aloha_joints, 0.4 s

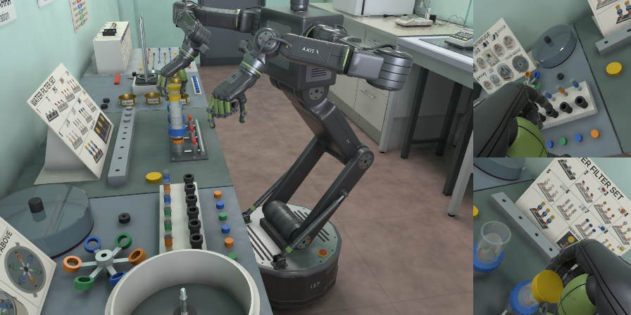R joints 97 36 -99 122 54 -81 92, 458 -82 959, 2 3 -100, 100 -1 2, 38, tips 11 21 124, 21 74 125, 4 73 125, -12 66 122, -28 68 109. L joints 99 80 -88 123 72 -71 45, 437 330 1014, -1 0 -100, -100 1 0, 46, tips 15 -5 124, 15 -88 125, 6 -44 74, -10 -40 66, -21 -38 59. Torso joints 395. Base. Camera 822 1194 1409, -38 -80 -47, -90 43 1
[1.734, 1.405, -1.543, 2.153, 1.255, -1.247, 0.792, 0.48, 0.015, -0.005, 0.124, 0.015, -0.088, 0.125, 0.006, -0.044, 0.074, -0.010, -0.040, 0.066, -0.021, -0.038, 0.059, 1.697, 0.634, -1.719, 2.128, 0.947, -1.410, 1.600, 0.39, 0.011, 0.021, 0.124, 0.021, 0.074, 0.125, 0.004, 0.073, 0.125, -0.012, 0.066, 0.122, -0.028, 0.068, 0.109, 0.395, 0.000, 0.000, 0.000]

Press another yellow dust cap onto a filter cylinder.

[1.735, 1.403, -1.542, 2.152, 1.256, -1.249, 0.792, 0.48, 0.015, -0.005, 0.124, 0.015, -0.088, 0.125, 0.006, -0.043, 0.074, -0.010, -0.040, 0.066, -0.021, -0.038, 0.059, 1.699, 0.633, -1.715, 2.127, 0.970, -1.418, 1.590, 0.24, 0.019, 0.064, 0.106, 0.020, 0.046, 0.118, 0.004, 0.057, 0.120, -0.012, 0.066, 0.122, -0.028, 0.068, 0.109, 0.395, 0.000, 0.000, 0.000]
